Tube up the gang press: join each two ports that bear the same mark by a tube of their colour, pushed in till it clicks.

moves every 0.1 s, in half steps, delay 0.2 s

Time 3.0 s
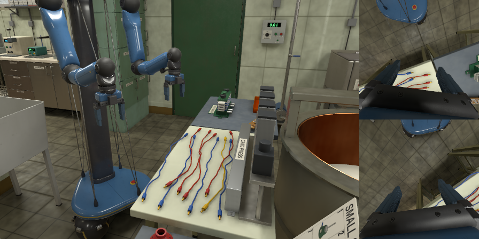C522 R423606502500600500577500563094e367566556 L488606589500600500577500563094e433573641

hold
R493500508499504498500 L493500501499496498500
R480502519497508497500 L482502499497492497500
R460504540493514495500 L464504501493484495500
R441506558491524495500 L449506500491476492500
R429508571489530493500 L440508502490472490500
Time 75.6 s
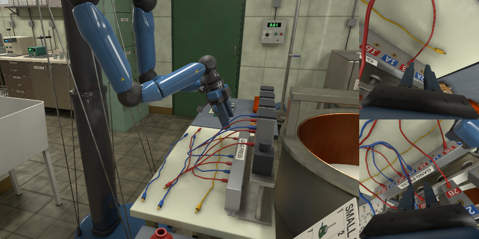C522 R544599492538591485563486577027e451568477 L552626534541591495484513598027e455574570

R444516420499538504500 L480484517504466501500
R453518415497536504500 L482486518502466502500
R461522410497536504500 L484490520502464504500
R463524410499536504500 L489494522502464504500
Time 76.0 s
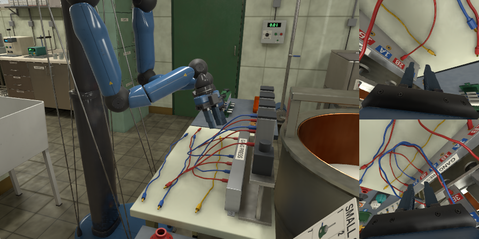C522 R531602476530592474582489557027e440572473 L547622538540591508459511590027e454574571

R463522410499536504500 L493498521502466504500
R461522408499536504500 L499504524502466504500
R461522408499536504500 L503510524502464502500
R461522410499536504500 L504518520502464502500
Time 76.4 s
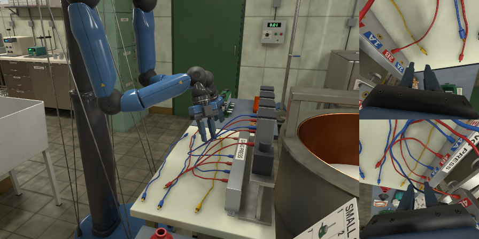C522 R522607456519592466594492533027e434573469 L545621543534592519436508576027e455574570

R461522412499536504500 L506522515502464504500
R461524412499536504500 L507524509502466504500
R459528412498536504500 L505526507502466504500
R464538420501536506500 L504526503500464504500
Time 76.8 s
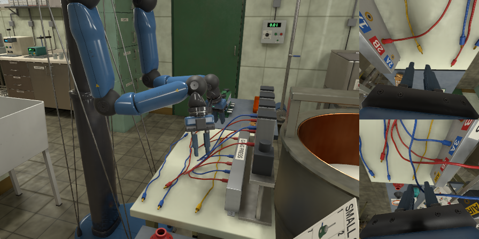C522 R515612437508592462600494506028e432573467 L546625547525592529417505556027e460574568

R470552431501538506500 L504524500500464502500
R469576441501542510500 L502524498502466502500
R468596447503544512500 L499524492502466504500
R492502487502500500500 L492494487502500500500 B500500500
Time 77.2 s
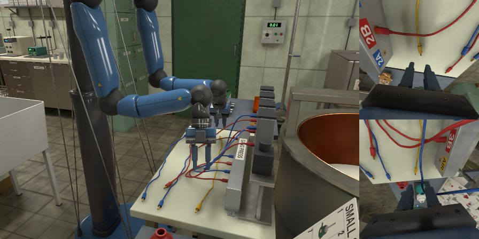C522 R515617425500592462599493484031e436573465 L548632550514593535405503531027e467573564

R484488488502492500510
L488484487
hold
hold
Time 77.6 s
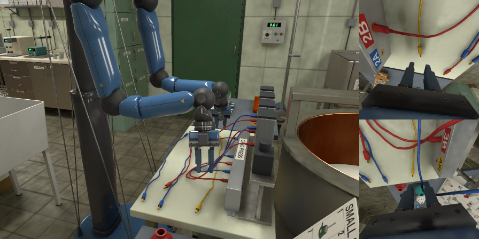C522 R517618424503592462598490483029e438572465 L548632549512593536404502528027e470573564

R484518488501510506489
hold
R482514484503508506500
hold
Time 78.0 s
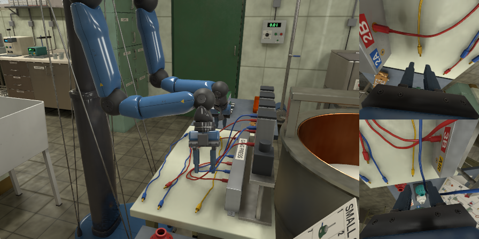C522 R517619425502592461598491482041e438572464 L548632550512593536404502528027e469573564

R482514486503506506500
hold
R483512492503506506495
R486504502507506507500
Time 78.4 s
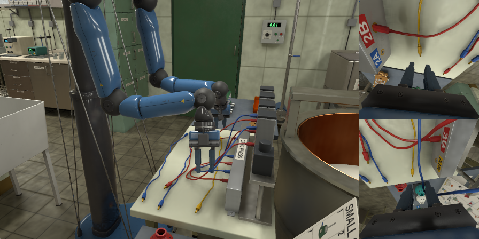C522 R517618424502592462598491482032e438572464 L548632549512593536404502528027e469572564

R488494516511504507500
R494478531513500507500
R497466545517498506500
R502454548519496506500
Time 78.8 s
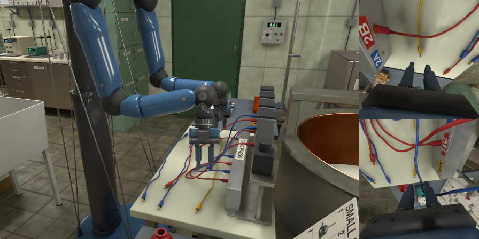C522 R516616428500594466598494482028e439572464 L548632549512593536404502528027e469573564

R502448548518492502500
R499444546516490498500
R493442539515490492500
R490444531512488482500
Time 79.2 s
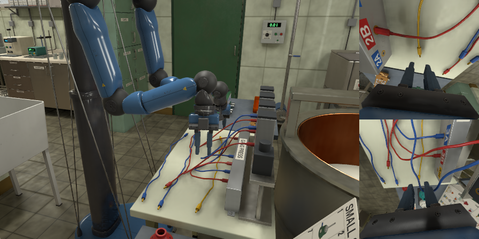C522 R516606437499598478599498486027e441572464 L548632548513592536404502528027e469573563

R489454523510490481500
R492472517507494487500
R497486508503498494500
hold
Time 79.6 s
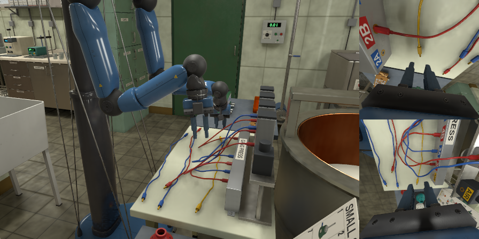C522 R514595444512598487599487493027e437572465 L548632549512592536404502528027e469572564

R502500502500500500500
R500500500
hold
R497502494
